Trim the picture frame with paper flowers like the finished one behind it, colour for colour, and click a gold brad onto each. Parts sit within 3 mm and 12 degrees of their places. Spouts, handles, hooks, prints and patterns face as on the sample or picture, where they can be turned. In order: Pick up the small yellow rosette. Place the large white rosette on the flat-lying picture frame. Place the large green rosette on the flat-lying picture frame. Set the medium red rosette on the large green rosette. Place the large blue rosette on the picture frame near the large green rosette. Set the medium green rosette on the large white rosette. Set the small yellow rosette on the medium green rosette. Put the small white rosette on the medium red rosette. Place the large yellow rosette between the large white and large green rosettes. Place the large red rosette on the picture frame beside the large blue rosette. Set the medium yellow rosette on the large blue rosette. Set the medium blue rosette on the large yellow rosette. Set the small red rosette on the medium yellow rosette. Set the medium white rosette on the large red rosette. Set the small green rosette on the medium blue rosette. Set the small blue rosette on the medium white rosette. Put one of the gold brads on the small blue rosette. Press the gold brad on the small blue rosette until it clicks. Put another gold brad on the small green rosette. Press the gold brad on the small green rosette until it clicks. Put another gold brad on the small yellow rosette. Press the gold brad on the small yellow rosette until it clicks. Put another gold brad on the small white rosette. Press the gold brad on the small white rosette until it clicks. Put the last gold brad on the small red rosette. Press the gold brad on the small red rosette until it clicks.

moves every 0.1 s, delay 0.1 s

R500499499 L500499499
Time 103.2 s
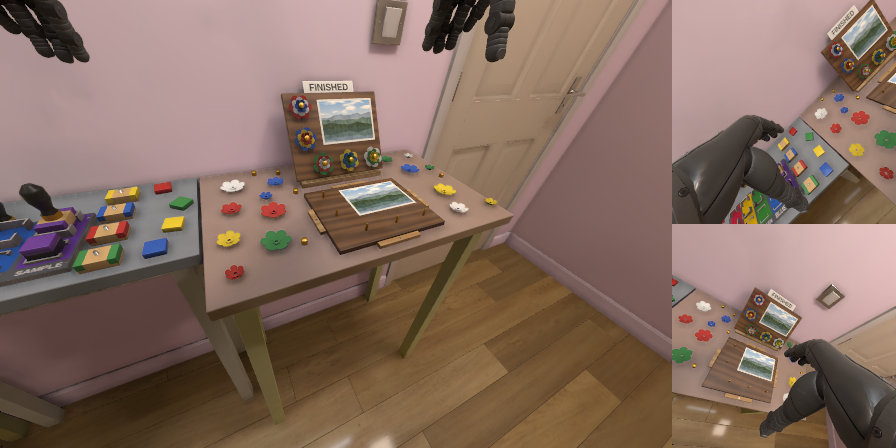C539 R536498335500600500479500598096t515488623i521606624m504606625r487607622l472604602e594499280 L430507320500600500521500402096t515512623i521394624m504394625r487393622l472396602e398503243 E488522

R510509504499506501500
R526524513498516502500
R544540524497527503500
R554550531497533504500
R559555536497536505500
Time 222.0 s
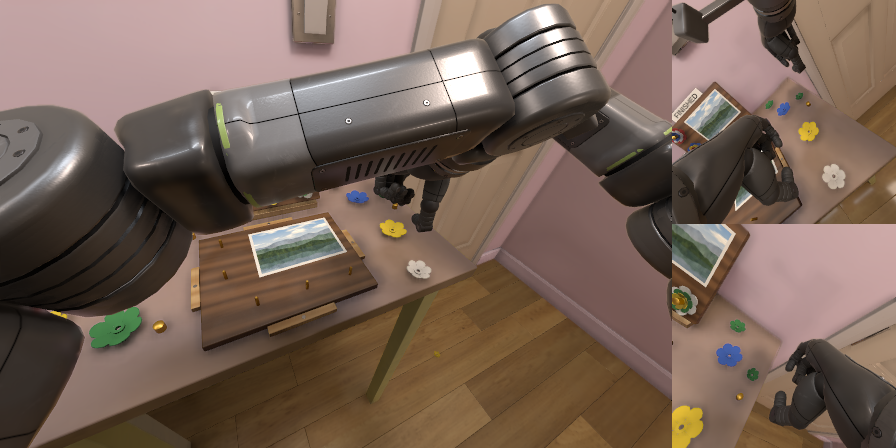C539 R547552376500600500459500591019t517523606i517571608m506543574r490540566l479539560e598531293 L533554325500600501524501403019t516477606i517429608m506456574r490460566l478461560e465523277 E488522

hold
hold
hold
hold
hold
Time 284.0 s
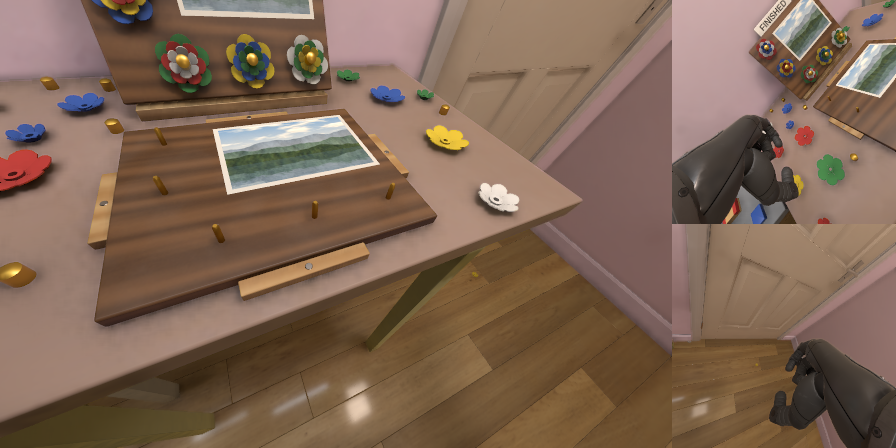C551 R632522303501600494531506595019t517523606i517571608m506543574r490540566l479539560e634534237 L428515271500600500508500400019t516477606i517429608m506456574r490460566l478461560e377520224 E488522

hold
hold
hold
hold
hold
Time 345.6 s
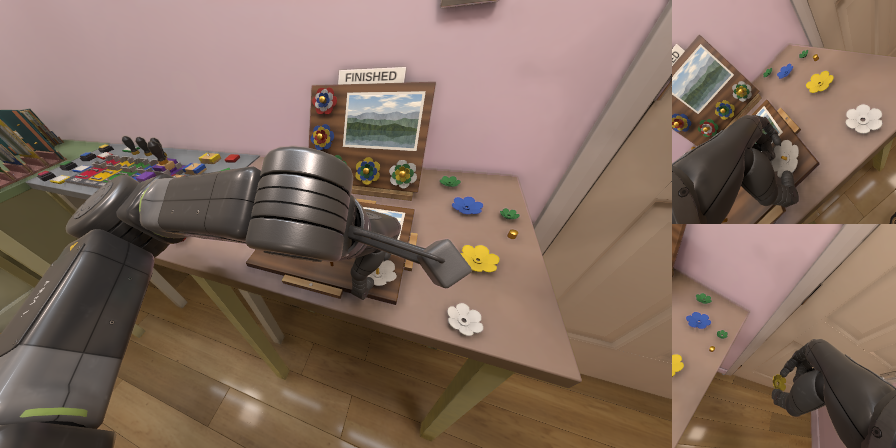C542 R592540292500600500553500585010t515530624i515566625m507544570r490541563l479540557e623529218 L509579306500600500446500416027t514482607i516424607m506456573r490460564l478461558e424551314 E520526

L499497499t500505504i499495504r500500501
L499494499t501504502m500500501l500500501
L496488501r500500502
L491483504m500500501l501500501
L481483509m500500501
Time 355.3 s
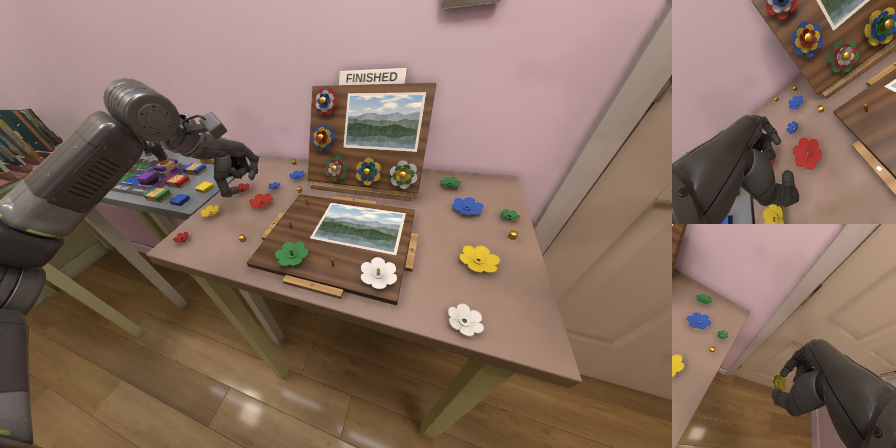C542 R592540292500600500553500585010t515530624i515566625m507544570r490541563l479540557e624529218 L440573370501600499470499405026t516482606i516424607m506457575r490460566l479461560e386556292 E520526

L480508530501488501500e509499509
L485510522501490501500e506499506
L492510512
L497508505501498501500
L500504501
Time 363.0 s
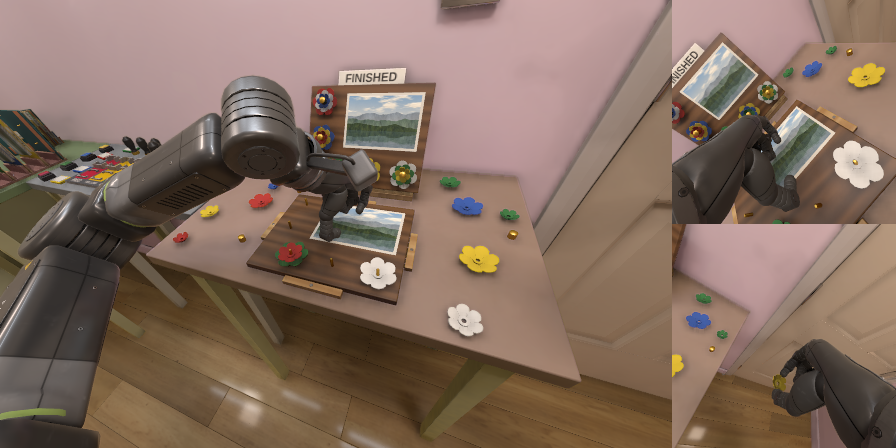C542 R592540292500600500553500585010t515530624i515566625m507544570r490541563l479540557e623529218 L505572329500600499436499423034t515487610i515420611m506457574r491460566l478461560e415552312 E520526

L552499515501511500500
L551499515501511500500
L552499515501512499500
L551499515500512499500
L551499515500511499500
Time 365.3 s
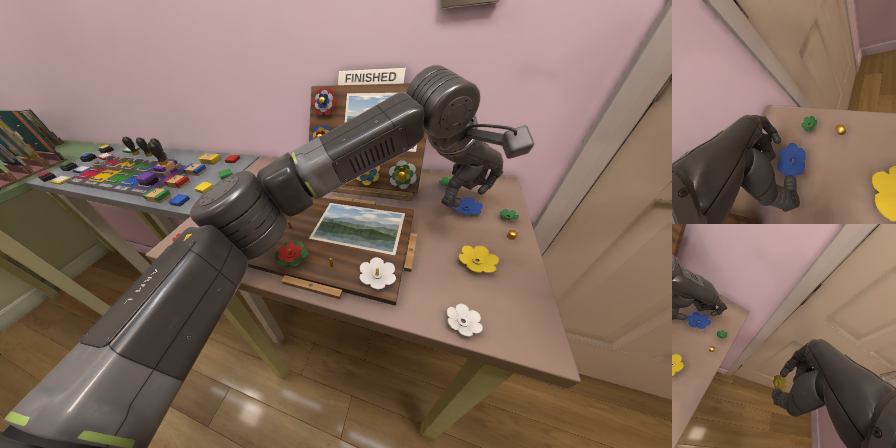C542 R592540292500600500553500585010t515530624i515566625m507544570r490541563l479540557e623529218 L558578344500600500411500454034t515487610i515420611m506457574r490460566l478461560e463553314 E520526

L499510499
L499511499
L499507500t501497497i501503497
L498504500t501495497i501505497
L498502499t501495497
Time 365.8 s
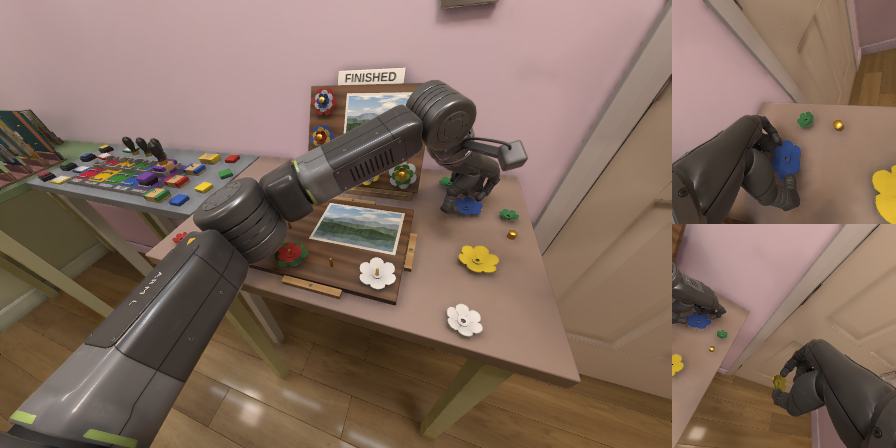C542 R592540292500600500553500585010t515530624i515566625m507544570r490541563l479540557e623529218 L558583344500600500411500454030t516484607i516423608m506457574r490460566l478461560e463556315 E520526

Lt500498500i500501500m500500499l501500499
Lt500498499i500502499m500500498r500500498l501500498
Lm500500497
Lt500498499r499500498l500500498
Lm500500498r499499498
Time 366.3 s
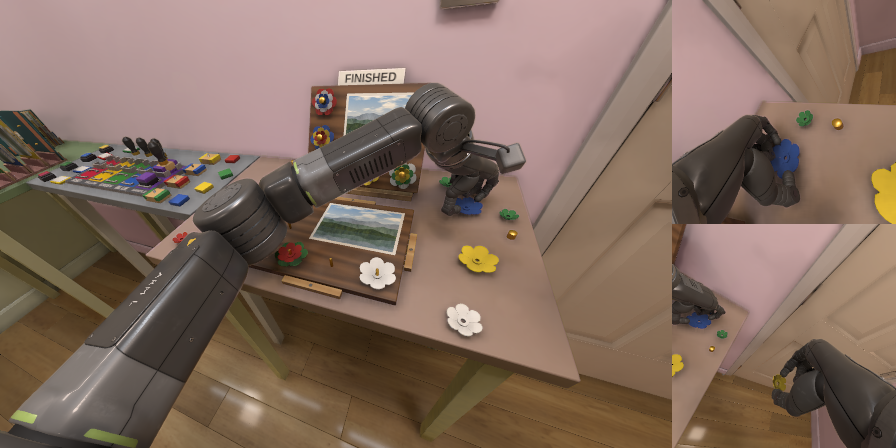C542 R592540292500600500553500585010t515530624i515566625m507544570r490541563l479540557e623529218 L558583344500600500411500454026t517482606i516424607m506457571r490460564l479461558e462556315 E520526

hold
L499496500
L499492500
L497483499
L493475498
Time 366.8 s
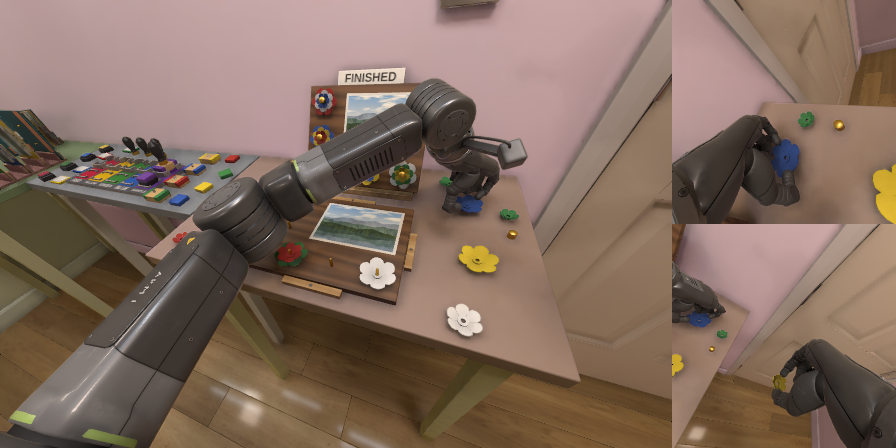C542 R592540292500600500553500585010t515530624i515566625m507544570r490541563l479540557e623529218 L557581344500600500411500454025t516481606i516425607m506457570r490459562l479461557e463554315 E520526

L483470499t500499500i500501500l500500499
L472471499500501500500e478487503
L460479499e465493505
L452489498500501500500t500499500i500501500e458501505
L447496498e454507503
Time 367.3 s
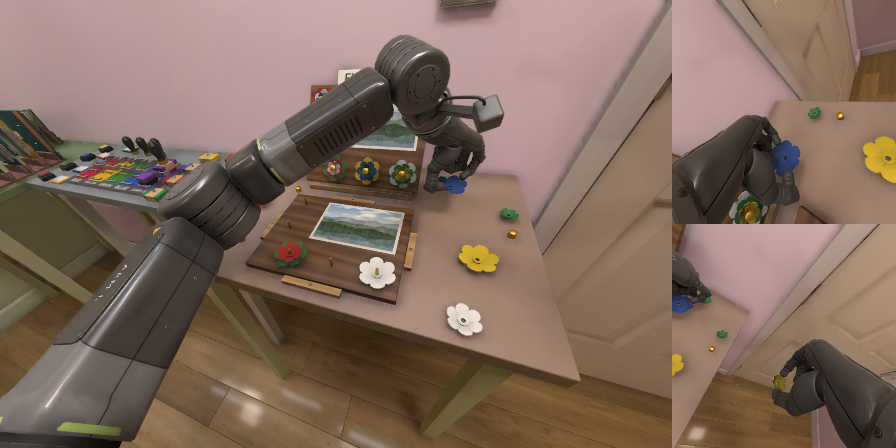C542 R591540292500600500553500585010t515530624i515566625m507544570r490541563l479540557e623529218 L545569344500600500411500455025t516481606i516425607m506457570r490459562l478461556e454549316 E520526

L447498498500501500500e452507499
L447499497
L447500497l501500500
L447500498499501500500l501500501
L448500498m500500501r500500501
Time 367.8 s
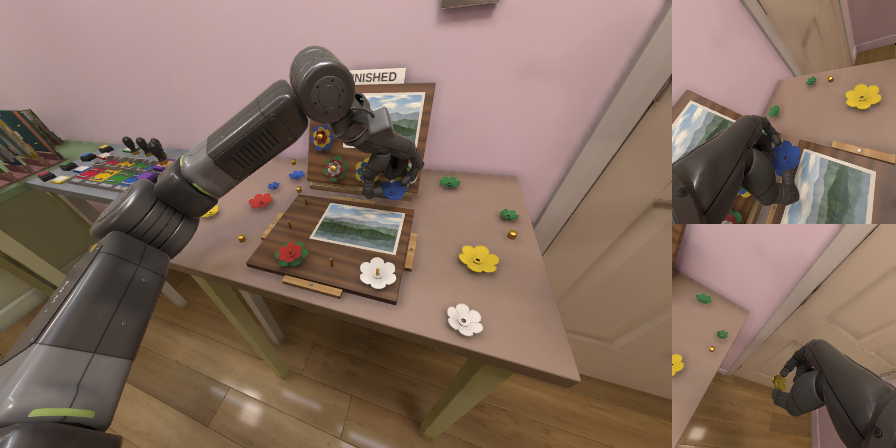C542 R592540292500600500553500585010t515530624i515566625m507544570r490541563l479540557e623529218 L515569343501600501410501456024t516480606i516426607m506457570r490459562l479461556e425554315 E520526

L448498498
L447499498500501501500r500501501l500500501
L447499498m500500501r500501501e459502481
L448499498499501500500l500500501
L451499498499501500500m500500501r500500501
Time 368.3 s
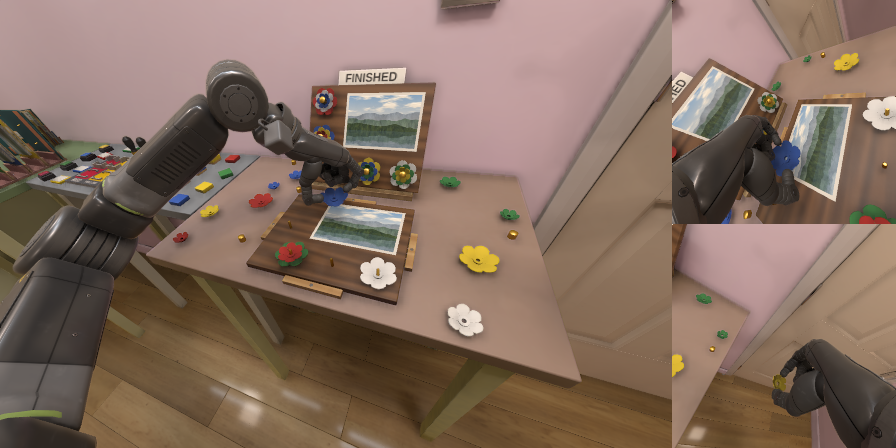C542 R592540292500600500553500585010t515530624i515566625m507544570r490541563l479540557e624529218 L488569343501600500410501457024t516480606i516425607m506457572r490460564l478461558e403556306 E520526

L455500498
L463500498500501501500m500500501
L470500498t500501500
L480501498
L488502499
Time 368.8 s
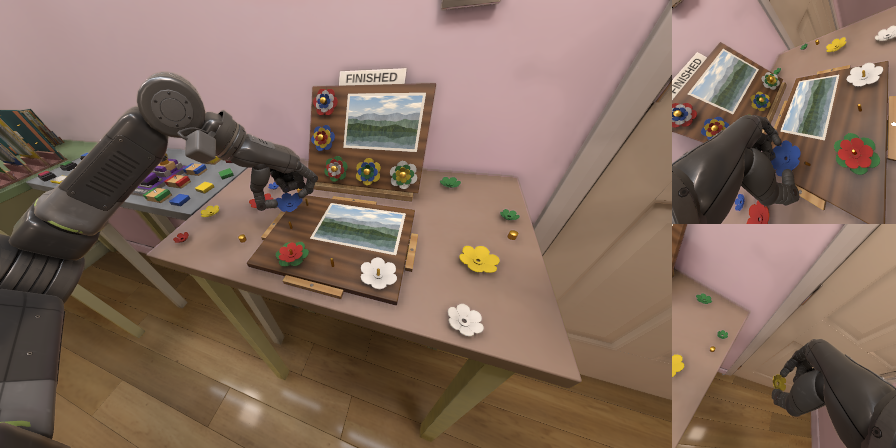C542 R592540292500600500553500585010t515530624i515566625m507544570r490541563l479540557e624529218 L471570343500600500409500458025t516481606i516426607m506457573r490460564l478461558e391558297 E520526

hold
hold
L500499499
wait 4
L501499499
hold
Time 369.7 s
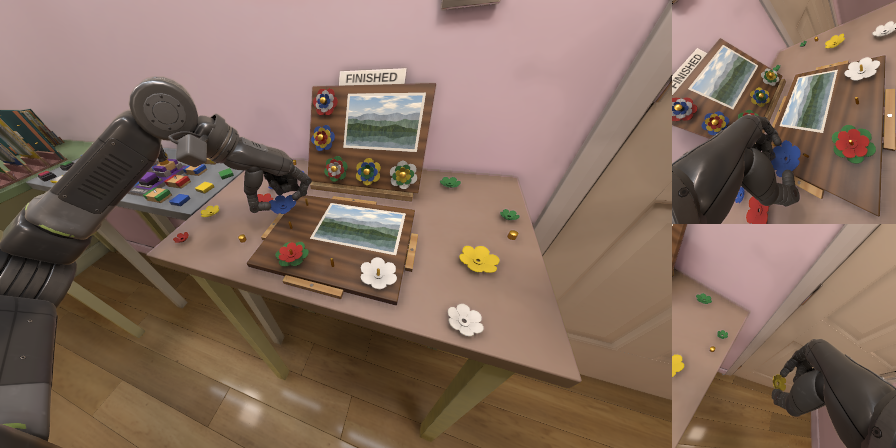C542 R592540292500600500553500585010t515530624i515566625m507544570r490541563l479540557e624529218 L469571343500600500409500458025t516481606i516426607m506457573r490460564l478461558e390558296 E520526

hold
hold
L502500495500500499500
L504502491499500499500
L504503489
L504504489499500500500
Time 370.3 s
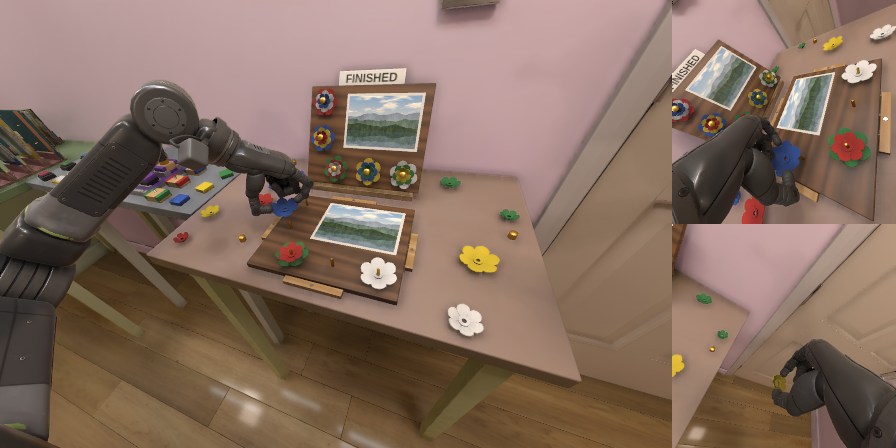C542 R592540292500600500553500585010t515530624i515566625m507544570r490541563l479540557e624529218 L471572340501600499409500458025t516481606i516426607m506457573r490460564l478461558e389559296 E520526

L504505492499500499500
L503505494
L501505496499500500500
L500505498
L500505499
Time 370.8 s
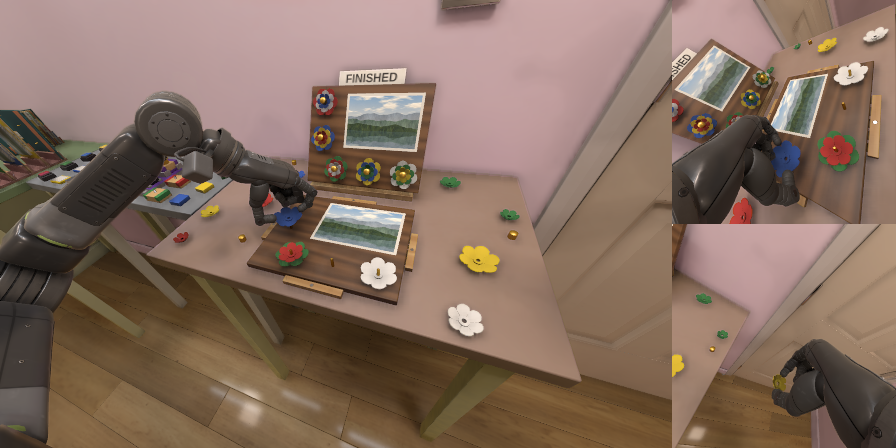C542 R592540292500600500553500585010t515530624i515566625m507544570r490541563l479540557e624529218 L472575338501600497409500458025t516481606i516426607m506457573r490460564l478461558e388560295 E520526

L500504499i500499500
L500506499i500499500
L500509499
L500508499t500502500i500499500
L500505499t499503501i499498500
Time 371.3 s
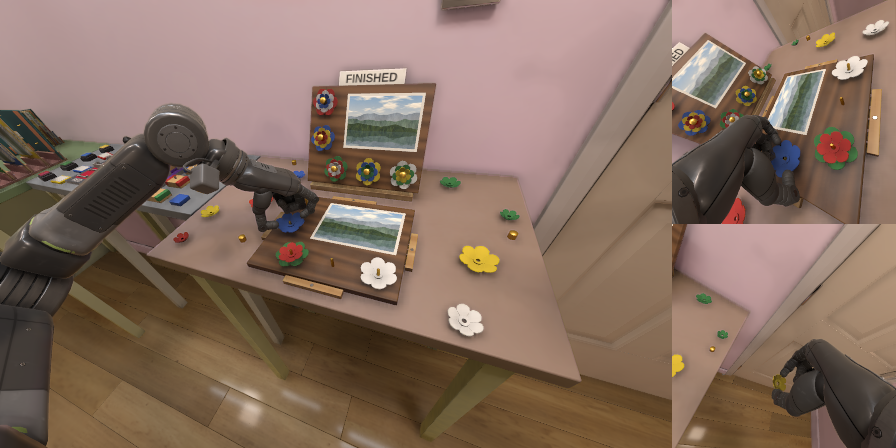C542 R592540292500600500553500585010t515530624i515566625m507544570r490541563l479540557e624529218 L472579338501600497409500458026t516482606i516424607m506457573r490460564l478461558e388561294 E520526

Lt499503501i499497500
Lt499504503i499496503
L500495499m500500501r500500501l500500501
L501490499t500503503i500497504
L508484497500498500500t500506509i500493510r500500501
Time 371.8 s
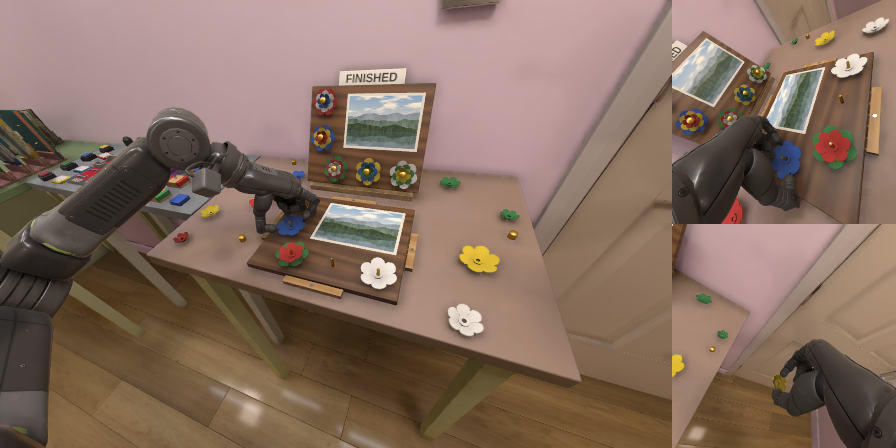C542 R592540292500600500553500585010t515530624i515566625m507544570r490541563l479540557e624529218 L472578337501600497409500458034t515487610i515419611m506457574r490460565l478461559e388561294 E520526

L517482493500496500500t500508513i500493514e512491512
L530486488499493501500t500507512
L541492484499491502500t501504506i500497505
L549496482499489502500
L552497482499488502500t500501501
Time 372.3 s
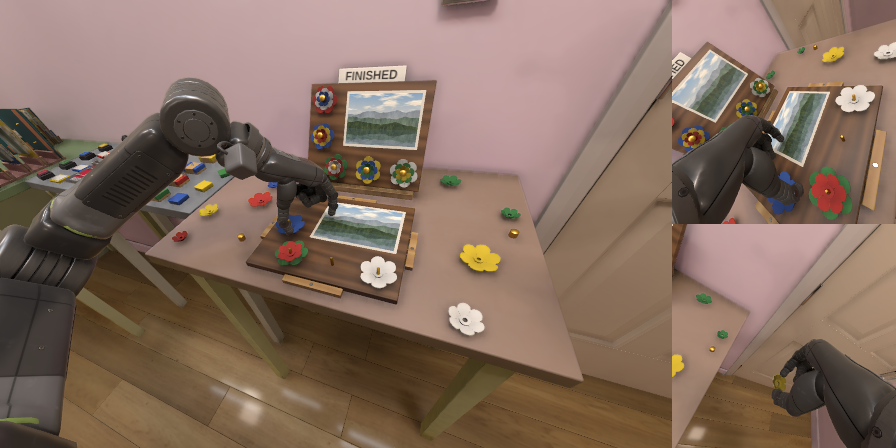C542 R592539292500600500553500585010t515530624i515566625m507544570r490541563l479540557e624528218 L488572331499600496415497447047t516496624i515410625m506457574r490460566l478461559e399556303 E520526

L553498483499488502500
L554499485499488501500t499501500l501500501e551488523
L554499488499488501500
L553499492499488501500
L554499496499487502500
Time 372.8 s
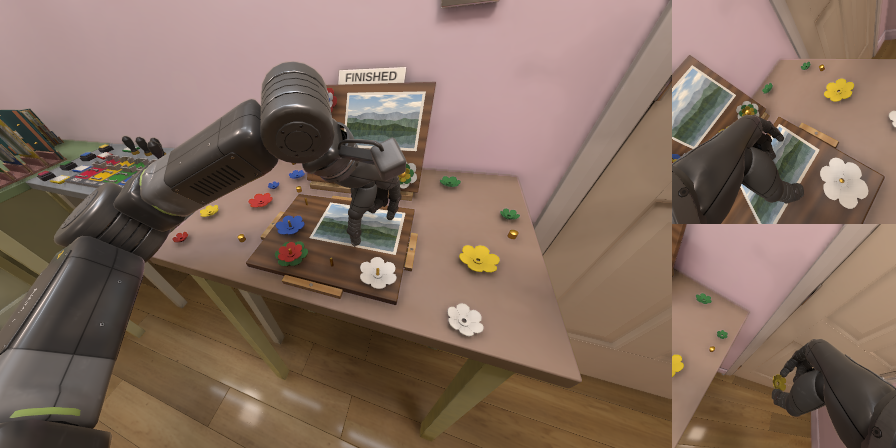C542 R592540292500600500553500585010t515530624i515566625m507544570r490541563l479540557e623529218 L516572325497600493429493430048t515497624i515410625m506457574r490460566l479461560e426551315 E520526

L554499502499487502500
L553499510499488501500
L549499519499488501500
L542499530499488501500e548489495
L534498539499488501500
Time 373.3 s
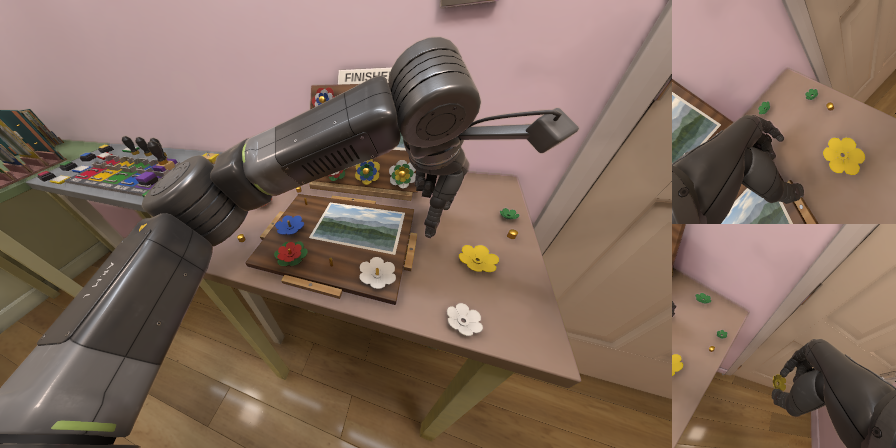C542 R592540292500600500553500585010t515530624i515566625m507544570r490541563l479540557e623529218 L542572331495599489446488416048t515497624i515410625m506457574r490460566l479461560e455546315 E520526

L525498545500488501500
L518499546500489501500
L513499541500491501500
L509500533500493500500
L505500522500495500500
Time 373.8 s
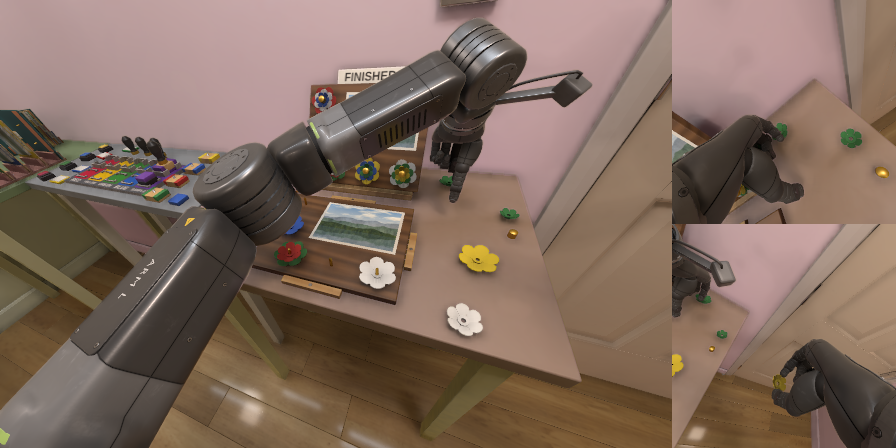C542 R591540292500600500553500585010t515530624i515566625m507544570r490541563l479540557e623528218 L553572352495599487462486408048t515497624i515410625m506457574r490460566l479461560e474542310 E520526

L502500514501497500500
hold
hold
L498499500
hold
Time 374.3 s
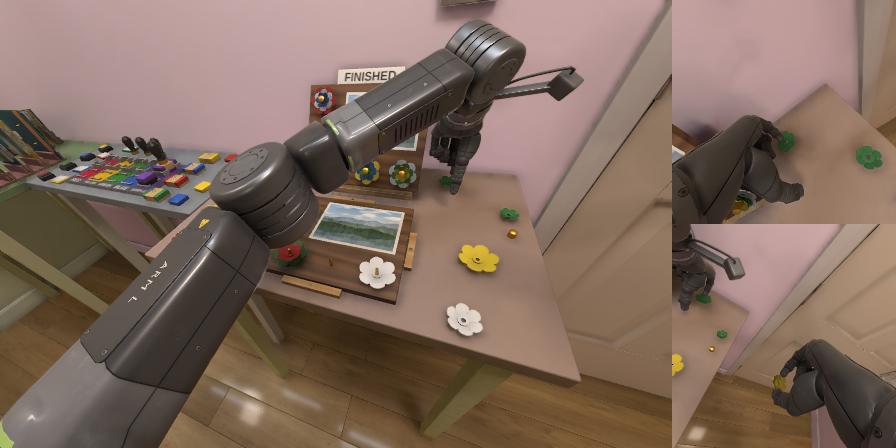C542 R591540292500600500553500585010t515530624i515566625m507544570r490541563l479540557e623528218 L554573356495599487465486407048t515497624i515410625m506457574r490460566l479461560e477542308 E520526

hold
hold
hold
L498498499
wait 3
L498505499
L497511499
L497512500
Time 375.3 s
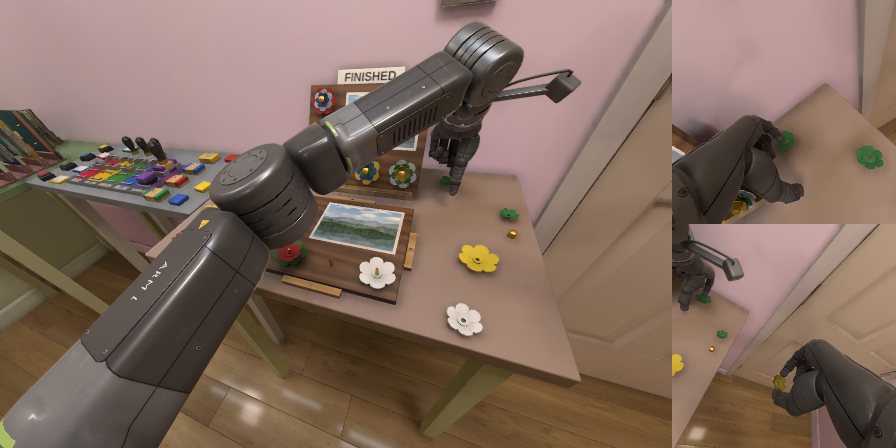C542 R591540292500600500553500585010t515530624i515566625m507544570r490541563l479540557e623529218 L553575355495599487465486407048t515497624i515410625m506457574r490460566l479461560e476543309 E520526

L498508500
L499504499
L499502498
L499501497
L499500496
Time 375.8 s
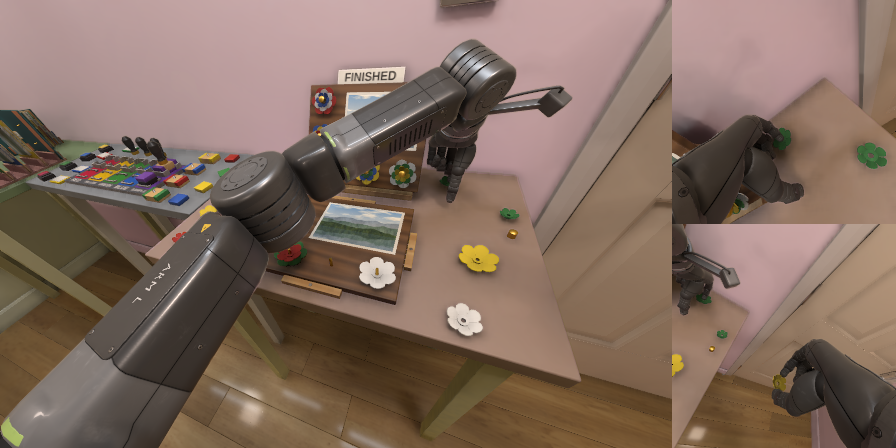C542 R591540292500600500553500585010t515530624i515566625m507544570r490541563l479540557e623528218 L553577355495599488465487407049t515497624i515410625m506457574r490460566l479461560e475545310 E520526

L498500494
L498500491e497499501
L498500489499500500500e496499501
L498500489e497500501
L499500492
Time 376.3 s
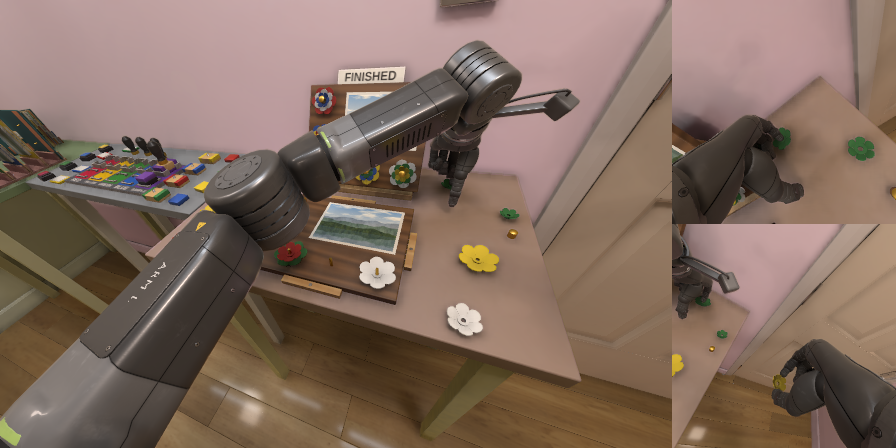C542 R591540292500600500553500585010t515530624i515566625m507544570r490541563l479540557e623529218 L553577352495599488465487407049t515497624i515409625m506457574r490460566l479461560e473545311 E520526

L499500494i500501501
L499500497i500502501
L499499500
L499498500i501502500
L499496499
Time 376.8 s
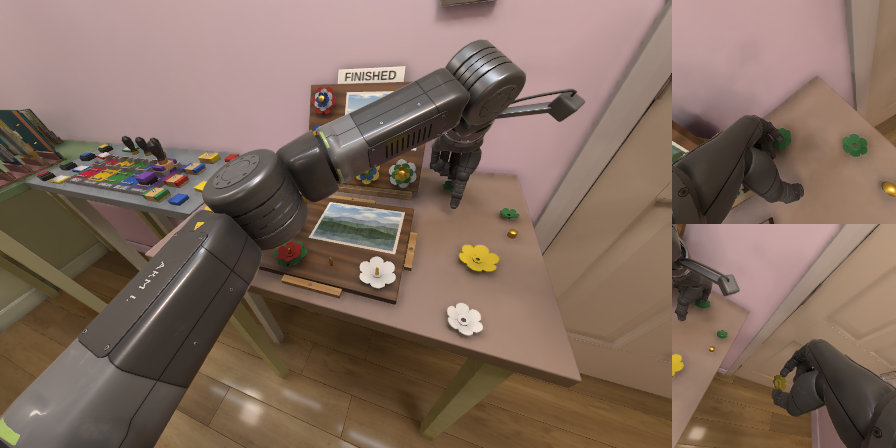C542 R591540292500600500553500585010t515530624i515566625m507544570r490541563l479540557e623529218 L553577351495599487465486407048t515497624i515411626m506457574r490460566l479461560e473544311 E520526

L498492499
L498488499t500499499i500501497
L499490500t500495494i499506488
L500495501501499499500t501489486i500510483
L500498503t501489484i501509486
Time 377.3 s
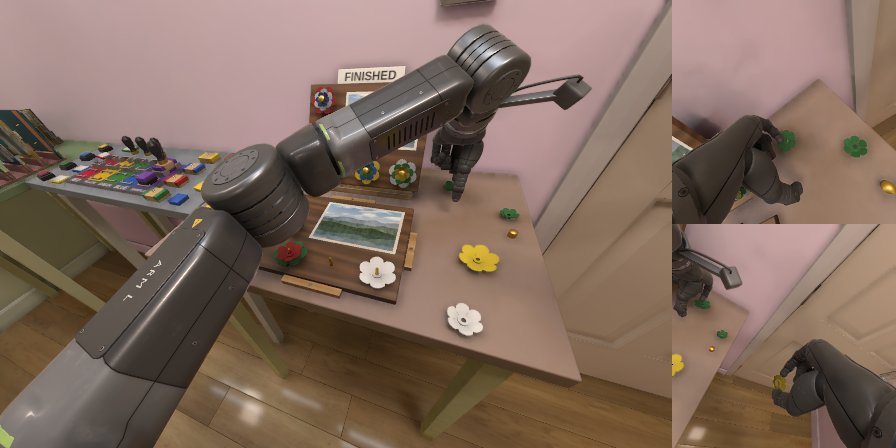C542 R591539292500600500553500585010t515530624i515566625m507544570r490541563l479540557e623528218 L553574351495599487465486407037t516490618i515419614m506457574r490460566l479461560e474543310 E520526

L499498504502498499500t500494489i501503493
L500498505503498499500t500497494i501502498
L501498507503497499500t500499499i500501499l500500499
L502498509504497499500t500499499i500501500l500501500
L502499510505496499500t500499500l500501500
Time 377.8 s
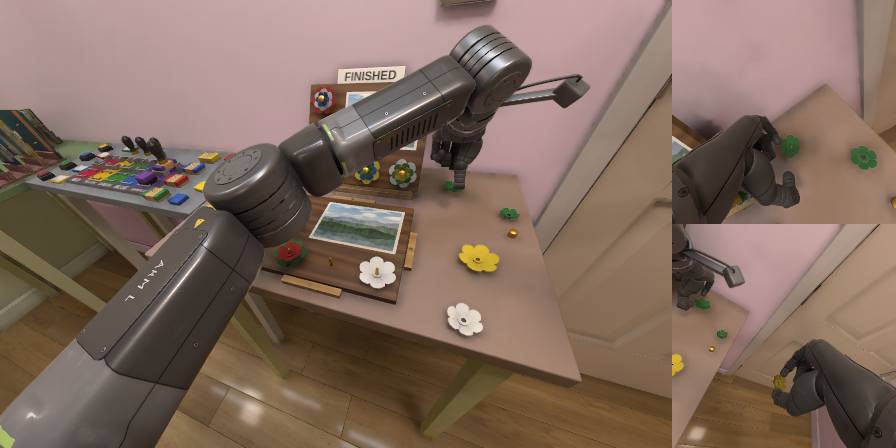C542 R591540292500600500553500585010t515530624i515566625m507544570r490541563l479540557e623528218 L554573355497600492469491405028t516483607i516424607m506457574r490460566l479461559e475542309 E520526

L502500510505496498500l501500500
L502502510504496498500l500499500
L502505509504497499500
L501507507503497499500
L500507504502498499500
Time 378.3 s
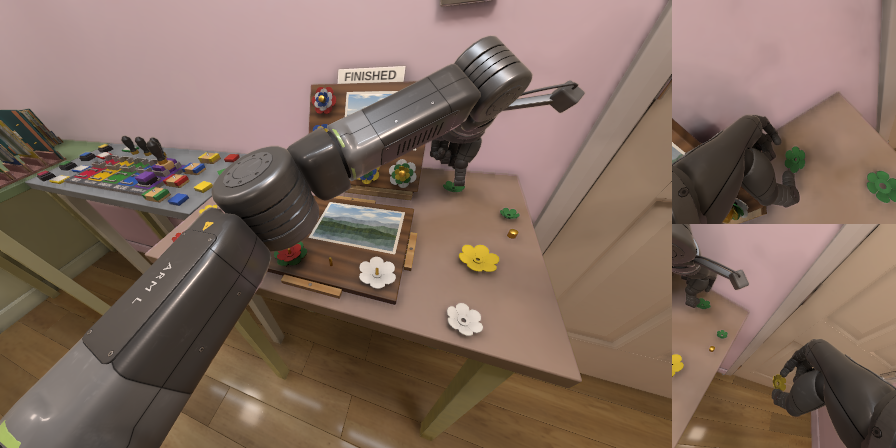C542 R591540292500600500553500585010t515530624i515566625m507544570r490541563l479540557e623528218 L556576360500600499475499403027t516482607i516424608m506457574r490460566l478461560e477544309 E520526

L499506502
L499504501
L499502500
L499501499
hold
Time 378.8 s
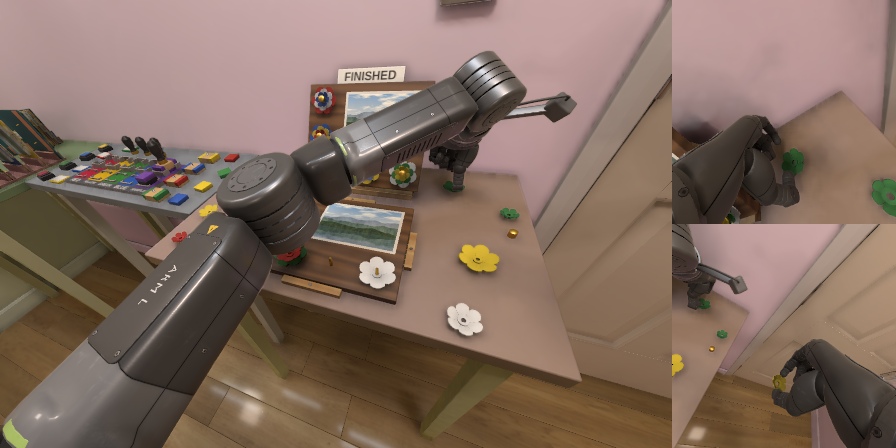C542 R591540292500600500553500585010t515530624i515566625m507544570r490541563l479540557e623528218 L557578361500600500476500403027t516482607i516424608m506457574r490460566l478461560e477545309 E520526

hold
hold
L499504498
L499510497501501500500
L499511497
L498508499t500497500i500503500
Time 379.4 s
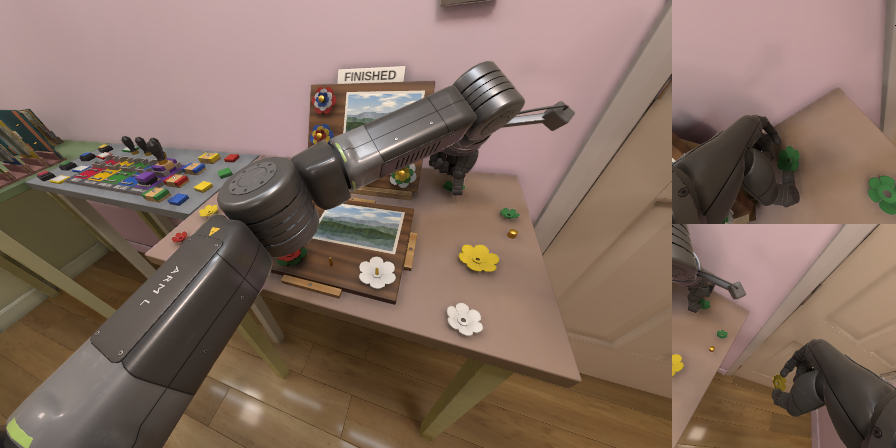C542 R591540292500600500553500585010t515530624i515566625m507544570r490541563l479540557e623528218 L557582360500600500475500403027t516482607i516424608m506457574r490460566l478461560e476547310 E520526

L499503499t501495500i501505500
L499501499
L499500499i500504500
hold
Lt500501500i499500500
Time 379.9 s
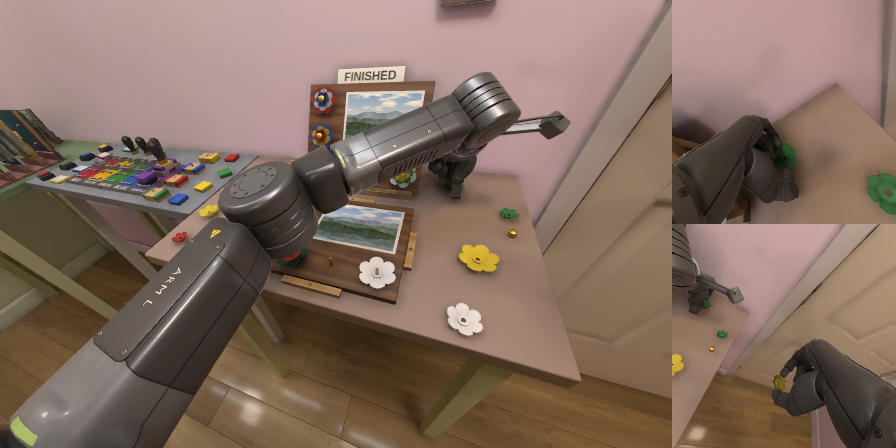C542 R591540292500600500553500585010t515530624i515566625m507544570r490541563l479540557e623528218 L557583360500600501475501403019t517478607i517429608m506457574r490460566l478461560e476548310 E520526

Lt499502499i500501499m500500499r500500499l501500499
Lm500500498r500500498l501500498
L499498499t500500499i501503500m500500497r500500497
L499495499t500499500i500502500l500500498
L498489498i500500501m500500503r500500502l500500502e502492498
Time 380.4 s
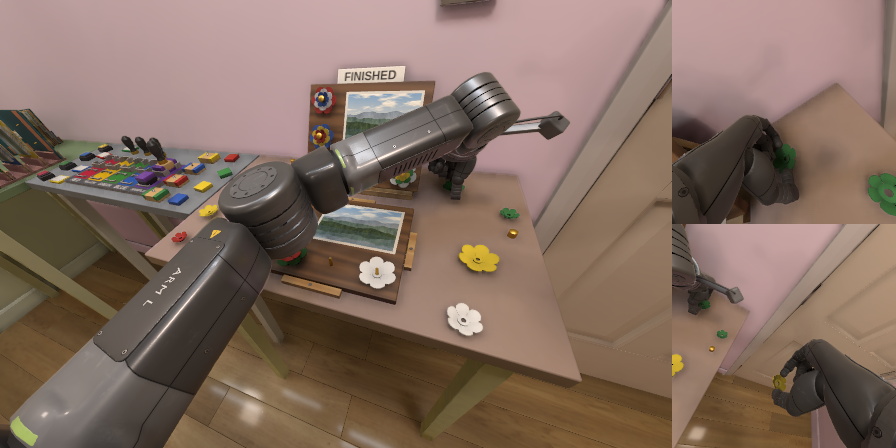C542 R591540292500600500553500585010t515530624i515566625m507544570r490541563l479540557e623528218 L557583360500600500475500403020t516479606i517431607m506457571r490460563l479461557e476548310 E520526

L497481494i500501500m500500503l500500502
L495475489500499500500t500499500m500500501r500500501l501500500
L490477475499498500500m500500498r500500498l500500498
L485481463500497500500t500498500i500502500m500500497
L481488454500497500500r500499498l500500498e477494507
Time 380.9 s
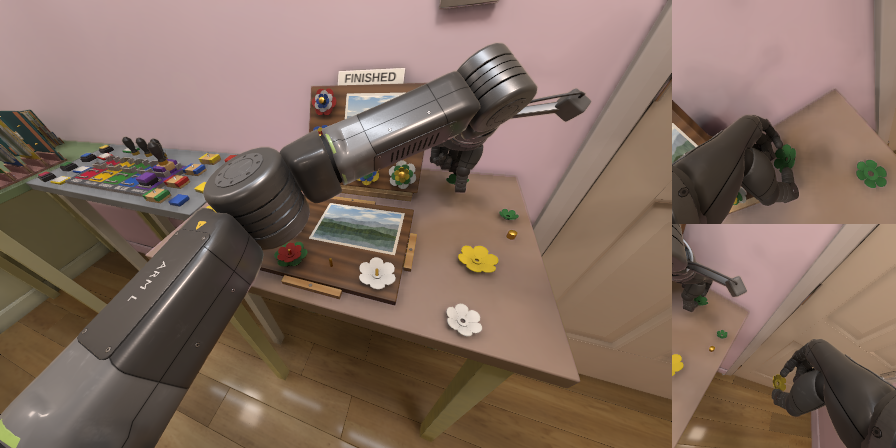C542 R592540292500600500553500585010t515530624i515566625m507544570r490541563l479540557e623529218 L553573351500600500477500403018t516477606i517432608m506457572r490460564l479461557e471543311 E520526

L479494449500496500500m500500498e479495506
L478497447499496500500i500502499e480497505
L478498448499496500500e484485501
L476498449499496501500m500500501l500500501e483471497
L474498449499496501500i500501500r500500501e483465494
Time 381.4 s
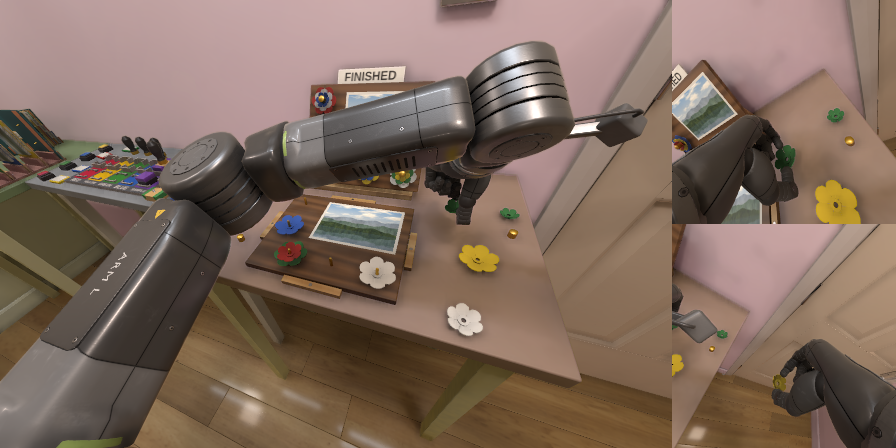C542 R591540292500600500553500585010t515530624i515566625m507544570r490541563l479540557e623528218 L543571325501600501484501401017t516477606i517433607m506457570r490459563l479461556e460536312 E520526

L471499450499496501500e482467493
Re500500500 L468499453499496500500m500500501e482464489
L463498458499496500500m500500501r500501501l501500501e478467489
L458498466499496501500m500500501e472472490
L454497483499496501500m500500501e465479491
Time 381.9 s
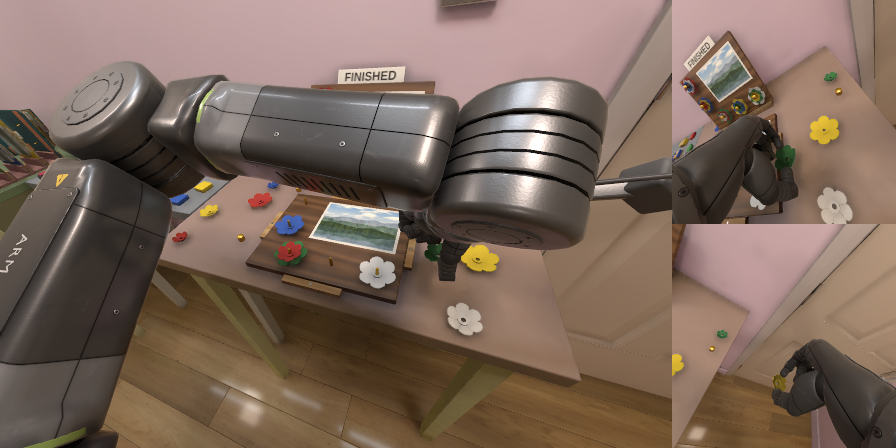C542 R592540292500600500553500585010t515530624i515566625m507544570r490541563l479540557e623528218 L526571303501600501491501400017t516477606i517432608m506457572r490460564l479461558e449519308 E520526

L453498500499497501500e457491495
L458498509499497500500
L466499510
L477498508500498501500
L486498504m500500501r500500501
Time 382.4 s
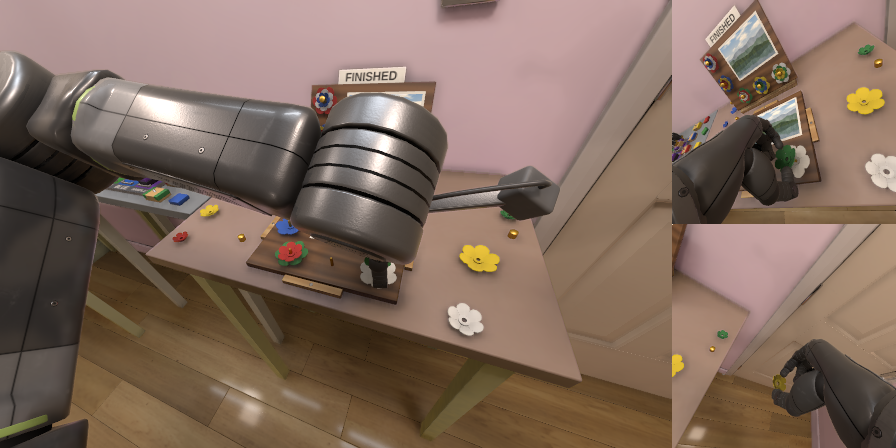C542 R592540292500600500553500585010t515530624i515566625m507544570r490541563l479540557e623528218 L507571306501600500495500400017t516477606i517432608m506457572r490460564l479461558e431518306 E520526

hold
Lt500501500
hold
L499499500
hold
